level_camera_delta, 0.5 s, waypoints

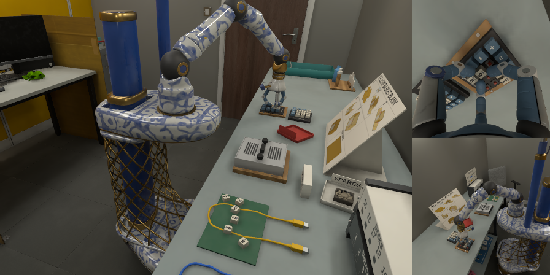R 354 492 1246, 0 100 0, 6 0 100, 24, tips 0 -20 133, 17 9 132, -17 9 133. Base. Camera 521, 1 48 88, 100 -2 0

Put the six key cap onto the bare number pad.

R500494499500500500492t500504500i497498500m504499500 B500500500
